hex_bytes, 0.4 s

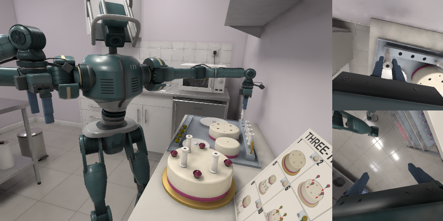R -361 185 511, 0 100 0, 76 0 -64, 110. L 509 311 1113, 0 100 -1, -30 -1 -95, 23. Base. Camera 438, 1 30 95, 100 -4 0

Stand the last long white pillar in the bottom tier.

8008008008008008000007FC8175DB800800800D89800800800
